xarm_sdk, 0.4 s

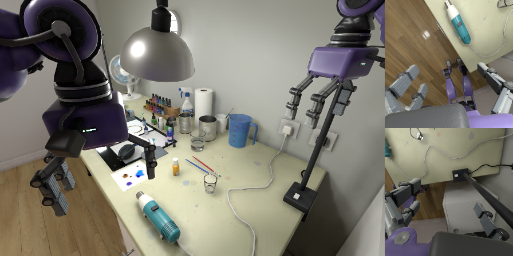R 470 -482 335, 1 0 -100, 0 -100 0, 128. L 488 14 275, 0 0 -100, 0 -100 0, 128. Head -22 27. Camera 217 -35 513, 83 -33 -46, -37 -93 0
right.set_servo_cartesian([469.8, -481.6, 335.2, -179.8, -0.5, 0.0])
right.set_gripper_position(850)
left.set_servo_cartesian([488.1, 14.2, 274.6, 180.0, 0.0, 0.1])
left.set_gripper_position(850)
head.move(-21.9, 27.1)

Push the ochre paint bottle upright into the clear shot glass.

right.set_servo_cartesian([496.9, -415.8, 306.5, -178.1, -5.8, -0.2])
right.set_gripper_position(488)
left.set_servo_cartesian([488.2, 14.4, 274.6, 180.0, 0.0, 0.1])
